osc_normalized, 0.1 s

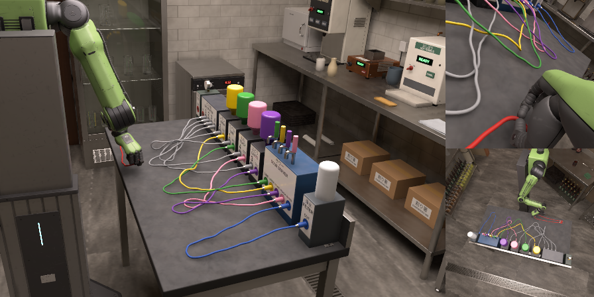R 132 -349 23, 4 -8 -100, -89 -46 0, 0, tips 18 38 107, 19 54 108, 6 45 64, -10 42 57. Base. Camera -1460 -202 845, 86 -28 -42, -29 -96 4

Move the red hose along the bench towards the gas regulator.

[0.001, 0.005, 0.003, 0.000, 0.000, 0.000, 0.99, 0.000, 0.000, 0.000, 0.000, 0.000, 0.000, 0.000, 0.000, 0.000, 0.000, 0.000, 0.000, 0.000, 0.000, 0.000]
